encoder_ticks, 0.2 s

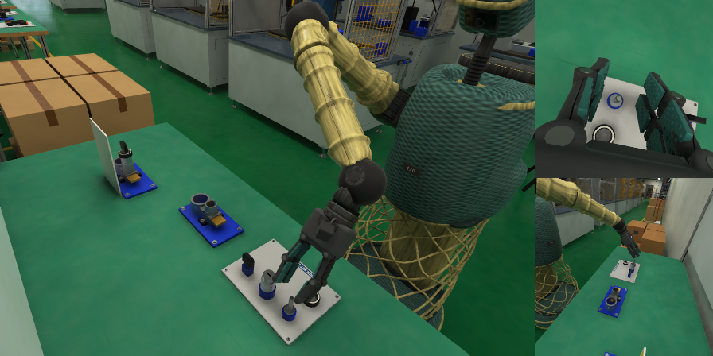R joints 125 7 58 97 -100 -54 -92, 822 167 114, 63 8 -78, 13 -99 1, 45. Torso joints 508. Camera 1108 431 616, -49 -66 -57, -83 56 7
3468,2132,2708,3153,914,1434,997,45,508

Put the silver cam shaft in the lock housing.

3453,2128,2696,3148,902,1444,1004,29,507
